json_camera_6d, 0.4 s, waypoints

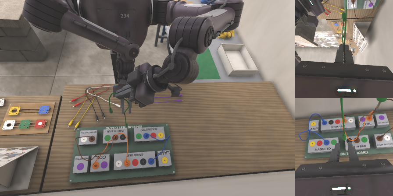R -98 59 713, 0 96 26, -99 3 -12, 20. L -83 -12 469, -76 26 59, -10 86 -50, 2. Base. Camera 1722, 9 -49 -87
{"right": {"position": [-0.098, 0.059, 0.713], "rotation": [0.121, 0.262, -0.957, -0.993, 0.027, -0.118], "gripper": 0.020}, "left": {"position": [-0.083, -0.012, 0.469], "rotation": [0.639, 0.440, 0.631, -0.096, 0.859, -0.502], "gripper": 0.002}, "base": [0.000, 0.000, 0.000]}

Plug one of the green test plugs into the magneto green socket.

{"right": {"position": [-0.098, 0.060, 0.714], "rotation": [0.120, 0.268, -0.956, -0.993, 0.036, -0.114], "gripper": 0.021}, "left": {"position": [-0.083, -0.011, 0.469], "rotation": [0.640, 0.441, 0.629, -0.097, 0.858, -0.504], "gripper": 0.000}, "base": [0.000, 0.000, 0.000]}
